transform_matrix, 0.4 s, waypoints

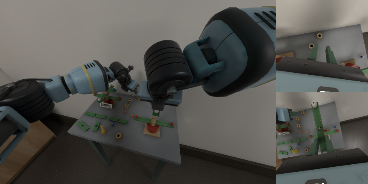R 458 -75 1046, 47 -12 -87, -24 -97 1, 23. L 689 25 926, 39 -31 -87, -61 -79 1, 26. Base. Head 0 38. Camera 209 0 1298, 79 0 -62, 0 -100 0
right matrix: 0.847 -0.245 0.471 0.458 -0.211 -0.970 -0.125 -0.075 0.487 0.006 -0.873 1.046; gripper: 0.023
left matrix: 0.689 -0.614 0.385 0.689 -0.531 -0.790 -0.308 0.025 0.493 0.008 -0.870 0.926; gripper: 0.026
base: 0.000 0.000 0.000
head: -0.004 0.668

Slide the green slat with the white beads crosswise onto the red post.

right matrix: 0.848 -0.245 0.471 0.458 -0.211 -0.969 -0.125 -0.075 0.487 0.007 -0.873 0.969; gripper: 0.000
left matrix: 0.690 -0.614 0.384 0.689 -0.531 -0.789 -0.308 0.024 0.492 0.008 -0.870 0.926
